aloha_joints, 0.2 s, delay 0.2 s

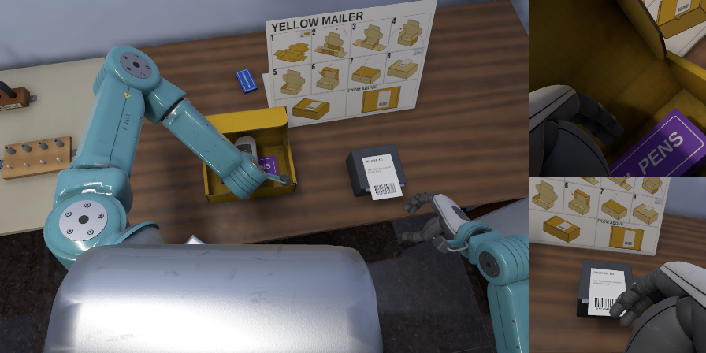R joints 38 45 -35 118 63 -76 39, 432 -146 974, -27 35 -90, 93 33 -15, 48, tips 15 15 125, 21 79 125, 4 78 125. L joints 80 42 -119 125 31 -94 141, 381 238 844, 0 0 -100, -73 -69 0, 66, tips 15 -6 124, 21 -87 126, 4 -87 125. Torso joints 344. Base. Camera 110 5 1736, 28 19 -94, 58 -81 1
[1.403, 0.739, -2.084, 2.177, 0.535, -1.648, 2.458, 0.68, 0.015, -0.006, 0.124, 0.021, -0.087, 0.126, 0.004, -0.087, 0.125, 0.668, 0.787, -0.604, 2.067, 1.101, -1.326, 0.679, 0.50, 0.015, 0.015, 0.125, 0.021, 0.079, 0.125, 0.004, 0.078, 0.125, 0.344, 0.000, 0.000, 0.000]

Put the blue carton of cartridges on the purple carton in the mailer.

[1.442, 0.676, -2.017, 2.353, 0.657, -1.849, 2.550, 0.68, 0.015, -0.007, 0.124, 0.021, -0.087, 0.126, 0.004, -0.087, 0.125, 0.668, 0.787, -0.605, 2.066, 1.101, -1.325, 0.678, 0.51, 0.015, 0.015, 0.125, 0.021, 0.079, 0.125, 0.004, 0.078, 0.125, 0.345, 0.000, 0.000, 0.000]
